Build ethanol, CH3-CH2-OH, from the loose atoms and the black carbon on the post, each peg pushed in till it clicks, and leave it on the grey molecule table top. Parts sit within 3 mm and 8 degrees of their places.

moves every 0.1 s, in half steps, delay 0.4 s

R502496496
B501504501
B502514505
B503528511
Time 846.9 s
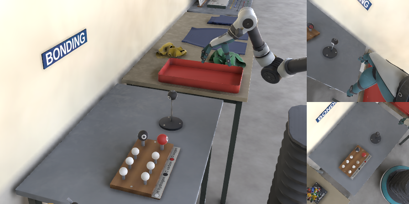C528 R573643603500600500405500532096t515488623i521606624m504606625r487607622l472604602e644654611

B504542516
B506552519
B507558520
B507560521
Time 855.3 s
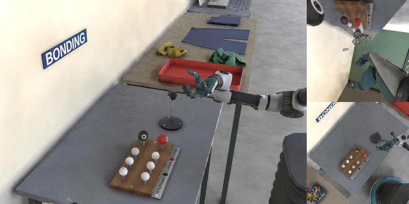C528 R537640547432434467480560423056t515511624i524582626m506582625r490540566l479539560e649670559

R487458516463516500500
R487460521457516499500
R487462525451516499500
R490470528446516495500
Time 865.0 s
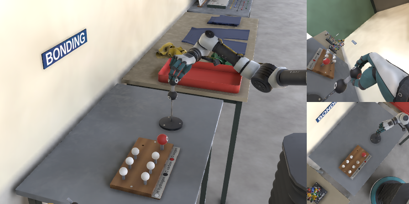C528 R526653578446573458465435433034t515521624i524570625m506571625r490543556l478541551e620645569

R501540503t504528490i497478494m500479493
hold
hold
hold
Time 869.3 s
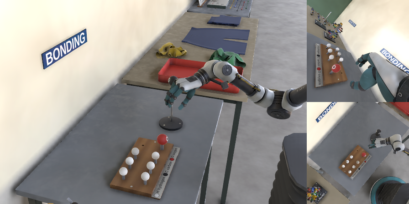C528 R525667541449584482431448450056t515511624i523583626m506583625r490540566l479539559e636673554

R491534475500504506500
R496514490
R499500497500500500500
R501496498
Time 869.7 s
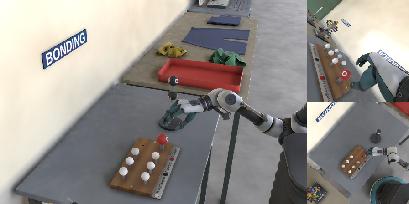C528 R522682526433573487436434461056t515511624i523583626m506583625r490540566l479539559e642689524

hold
R497500497
R491506496
R484512496
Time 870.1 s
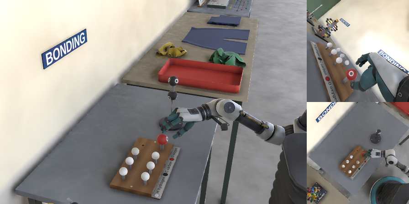C528 R520686524432572488436433461056t515511624i523583626m506583625r490540566l479539559e642690522

R484514496
R486512496502500501500
R488508497
R490508498t500505500i500495500m500495500
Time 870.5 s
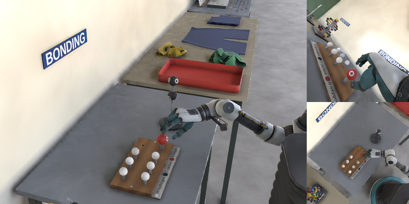C528 R520687524432572488436433461056t515511624i523583626m506583625r490540566l479539559e641690521

R493506497
R495504496t500505500i500495500m500495500
Rt500504500i500495500m500495500
Rt500504500i500495500m500495500
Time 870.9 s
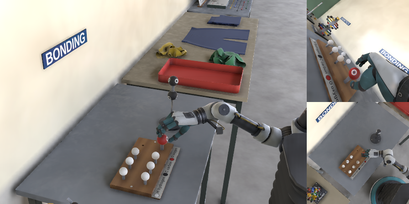C528 R516690523431572488437433461056t515511624i523583626m506583625r490540566l479539559e638690519

R501496498t500504500i500494500m500495500
Rt500504500i500494500m500495500
Rt500504500i500494500m500498500
Rt500502500i500498500
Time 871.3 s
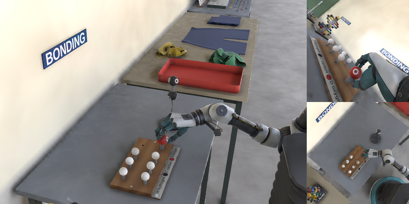C528 R515692523432572488437433461044t515517624i523576626m506576625r490540566l479539559e637690519

Rt501508499i500497499m500497499r500500498l500500499
Rt501513497i499494498m500494498r500500497l501500497
Rt501515497i499493498m500493498
Rt501515497i499491498m500492498r500500497l501501497
Rr500500497
Rr500500497l500500498
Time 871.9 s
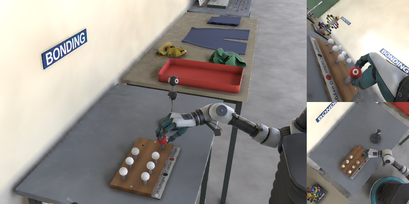C528 R515691523431572488437433461037t515519625i524571626m506572625r490540566l479539559e637690519

R501498498r500500497l500500498
hold
Rr500501497l500501498
hold
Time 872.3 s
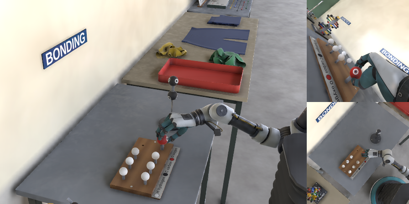C528 R515692523431572488437433461035t515521624i524570625m507571625r490540561l479540555e637690519

hold
R501490498r499501499l500501499
R501480498
R499468497
R500460500498500499500r500501499
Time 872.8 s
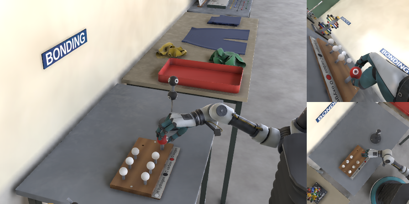C528 R515692523431572488437433461035t515521624i524570625m507571625r491541557l479541552e637690519

R503452508493500495500
R507446520486500488500
R507436535480504481500
R507430546477506477500
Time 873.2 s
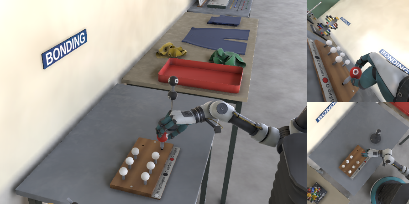C528 R514687523432572488436433461035t515520624i524570625m507571625r490542557l478542552e636690519

R504430552476508475500
R504428558477512473500
R504428564480516474500
R505430567482520475500
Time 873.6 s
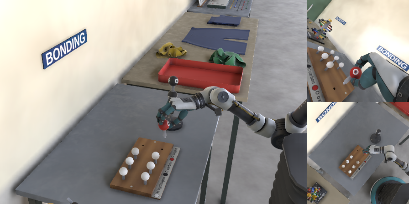C528 R516674530441578479427438472035t515520624i524570625m507571625r490542556l478542551e631685532

R505432567481524477500
R506434568482526480500
R509438567482526482500
R512440566484528482500
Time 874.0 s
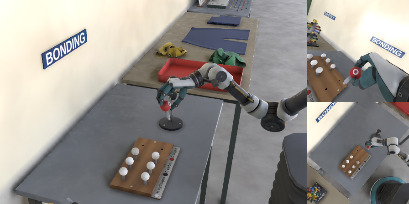C528 R517660544454585472414450490035t515520624i524570625m507571625r490542556l478542551e625674547

R512446566483530484500
R512450564485530485500
R516456561484530487500
R517458557483530489500
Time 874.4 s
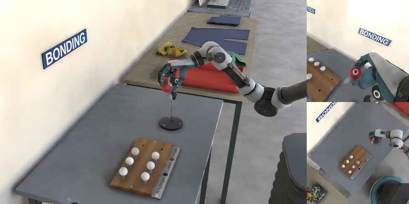C528 R518648558461587469408462510035t515520624i524570625m507571625r490542556l478542551e622666555

R518464555483530489500
R517470553483530489500
R519476549483532489500
R519482547484532491500
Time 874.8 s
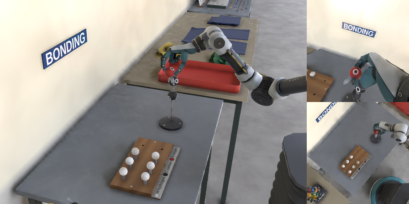C528 R521638574463586466411477538035t515520624i524570625m507571625r490542556l478542551e620655563

R519488543484532491500
R519494543484532491500
R519500538482532490500
R518508534484532491500
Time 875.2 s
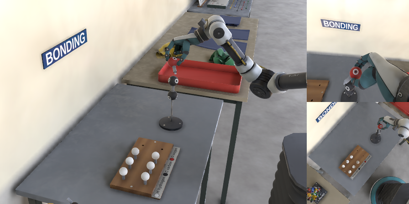C528 R525633585462585463421490560035t515520624i524570625m507571625r490542556l478542551e619649566

R517516531484532491500
R515524526484532491500
R516530520486532492500
R514538512486530492500
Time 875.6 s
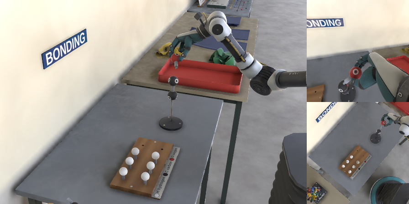C528 R528634594458583462438504578035t515520624i524570625m507571625r490542556l478542551e619647568

R509538499490524494500
R504534491493520495500
R502516490497510497500
R502502494
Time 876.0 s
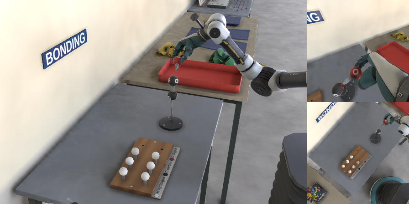C528 R531641599455581463458517589035t515520624i524570625m507571625r490542556l478542551e621649567

R502496496
R502496496500500500500
hold
hold
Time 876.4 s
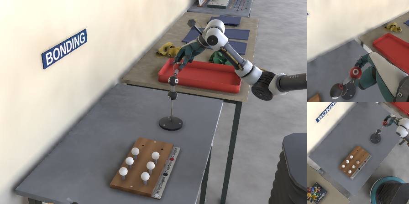C528 R532646598454581465467521592035t515520624i524570625m507571625r490542556l478542551e621652565

R498496490500498500500
R495500485
R496502483500498500500
R498502484
R498500484
R497500486
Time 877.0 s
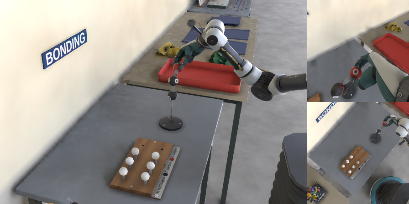C528 R531646597454581464467522592035t515520624i524570625m507571625r490542556l478542551e620653565

R499498491
hold
hold
R499498491t502519496i499490498m499491497r500501500
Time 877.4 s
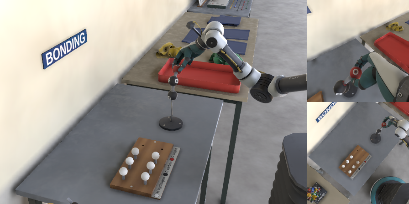C528 R530648594454581464466522592035t515520624i524570625m507571625r490542556l478542551e619655563

R498500484t504530491i498485496m499485495
R498500480t504535488i498482495m499483494
R497502477i498481494m500482493
Rm500481493
R497502481498498499500t504532489i497479494
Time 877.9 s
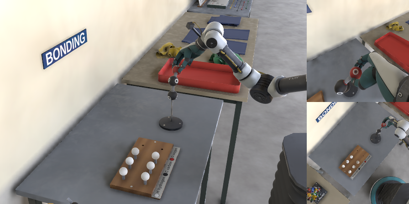C528 R530648594454581464466522592035t515521624i524570625m506571625r490542556l478542551e619655563

Rt504531489m499479492
hold
R495502485t504528491i497480495m499482494l500500499
R500498496t503524493i497483496m500483495
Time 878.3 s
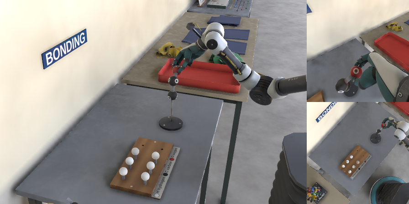C528 R530648593454581465467521592033t515524624i525572626m506573625r490543556l478542551e618656561

R502494505t503521494i498484496m500485495
R501494507t503520495i498485496m500486496
Rt503519495
Ri498488497m500489496
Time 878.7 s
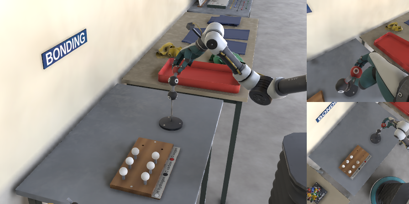C528 R530648593454582465467521592034t515523624i524572626m506573625r490543556l478542551e618656562

Ri499489498m500490497
Rt502515497i499492499m500493498
R503496497t501505499i500498499m500498499
R502496496t500499500i500501500m500501500
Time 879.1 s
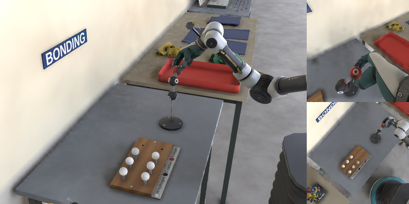C528 R530648593455581464466522591034t515521624i524569625m506571625r490543556l478542551e618655563

Rt500497500i500503500m500503500
R502496496t500496500i500505500m500505500
Rt500491500i500512500m500511500r500498503l500499503
Rt500493500i500510500m500508500r500497504
Rt500496500i500506500r500498507l501498506
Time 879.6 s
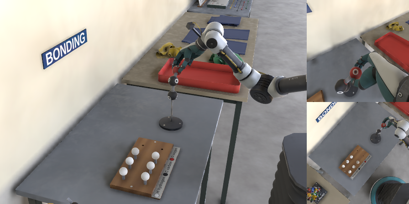C528 R530648594454581464466522592038t515518624i524571626m506572625r490543556l478542551e619655563

R503492497t500508500i500495500m500495500r500499507l501498507
R510470502499496502500t500507500i500495500m500495500
R513446505498492504500t500506500i500495500m500495500
R503436488500482506500m500499500
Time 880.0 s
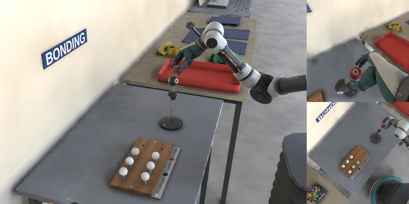C528 R530648593454581464466522592056t515511624i524582626m506582625r490540560l478540553e619655563

R486442466500470511500t500507499i499496499m500497499r500500499l500501499
R473458445504464512500t500502500m500498500r500501500l500501500
R466476436508464512500t500508499i500494499m500495499r500500498l500501498
R463494428510464513500t500498500i501500500m500500501r500500501l500500501
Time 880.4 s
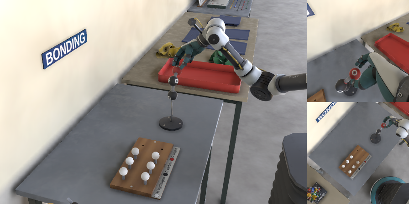C528 R531642594454580462463522590045t515517624i524577626m506577625r490540566l479539560e619652565

R464508424512466512500
R466524421514468512500i500503501
R463534417516468513500
R466544416518468514500
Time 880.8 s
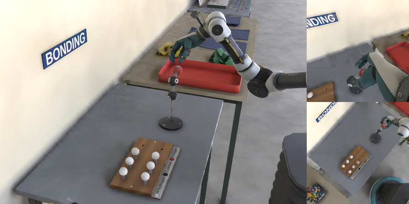C528 R525634582459578453438515577033t515524624i523571625m506573625r490540565l478540558e614650563

R466550414519468517500
R468556415518470518500
R470560416518472518500
R472564417518474520500
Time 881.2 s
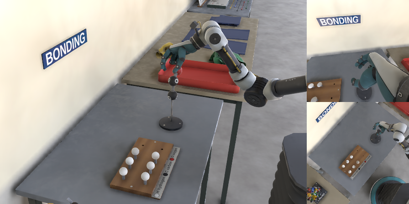C528 R519639567463580452422502563040t515520624i524574626m506575626r490540566l478539560e610657556

R473568415519474523500
R475570416519476523500
R475570416518478525500
R474572418519480527500
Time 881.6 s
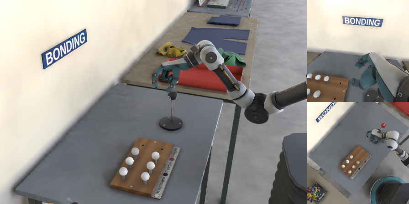C528 R511653547463582455410481540040t515519624i524574626m506575626r490540566l478539560e610672538

R472572421518484529500
R469572424518488529500
R466568430516490528500
R468558446512494522500
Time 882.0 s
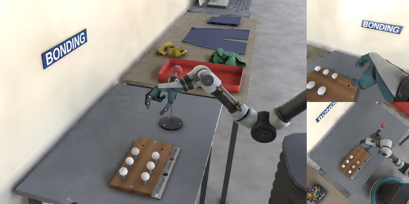C528 R504669529456580459410461520040t515519624i524574626m506575626r490540566l478539560e613681520

R473546461506498516500
R485520479503500508500
R497504492
hold
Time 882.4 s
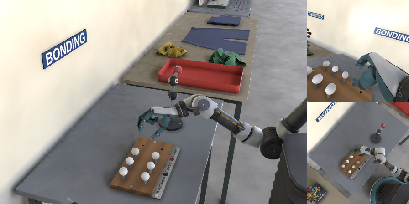C528 R498683516445575464418443507040t515519624i524574626m506575626r490540566l478539560e616685508

hold
R496504494
R489510491
R487512490
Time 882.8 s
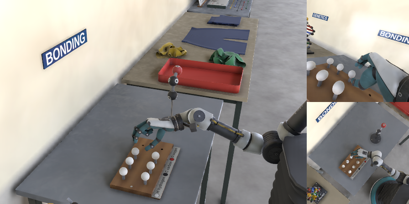C528 R494689511440572466422437504040t515519624i524574626m506575626r490540566l478539560e616685503

R489512491
R491512490
R490508492t500505501i500494500m500494500
R492506494
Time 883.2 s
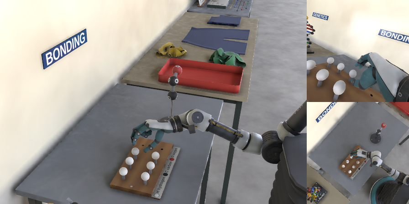C528 R492691510440572466422437504040t515519624i524574626m506575626r490540566l478539560e615684503

R493504495t500505500i500494500m500494500
Rt500506500i500494500m500494500
Rt500506500i500494500m500494500
Rt500505500i500494500m500494500
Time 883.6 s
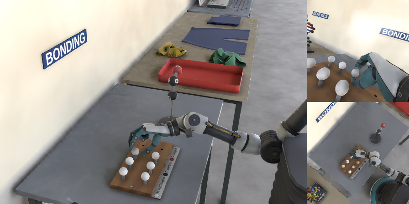C528 R490694508440572466422437504034t515522625i524571626m506571626r490540566l478539560e613684502

Rt500504499i500497499m500498499
Rt500510497i499496498m500496497r500500498l501500498
Rt501516495i499494497m500493496r500500497l501500497
Ri499493498r500500497
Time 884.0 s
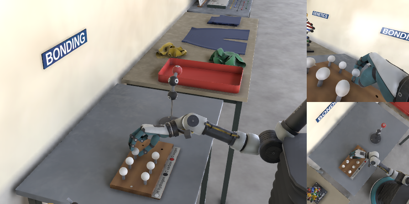C528 R489695508440572466422437504023t515526625i524565626m506565627r490540566l478539560e612683502

Rr500500497l501500497
Rr500500497
Rr500500497l500500498
Rr500500497l500500498
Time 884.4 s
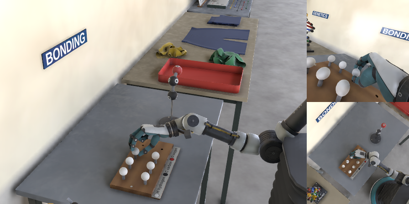C528 R489695508440572466422437504022t515528624i524564625m507565625r490540564l479539558e612683502

R501490498
R501480498r500501497l500501498
R502468496
R501464498
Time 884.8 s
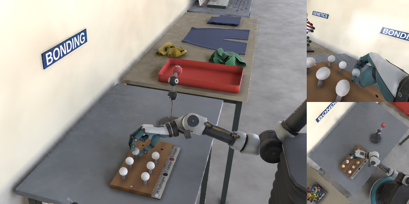C528 R489695508440572466422437504022t515528624i524564625m507565625r490540560l479539555e612683502

R498460504505500493500r499501499l500501498
R495460511509502484500
R490464524513508475500
R485470535515512469500t502514496r500501499
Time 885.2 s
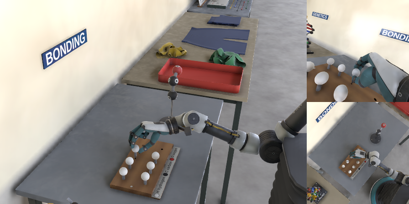C528 R489691508440572466422437504022t515528624i524564625m507565625r491541557l479540553e612683501

R482474542515514469500
R482474549515514469500
R480474552515516469500
R480472554514518471500
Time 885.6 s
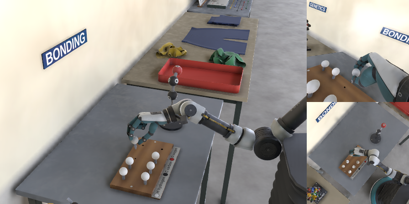C528 R487684512449582473414448503022t515528624i524564625m507565625r490542557l478541551e606679501

R482468558516518472500
R487464562519516471500
R492458566519516471500
R499454569518516473500
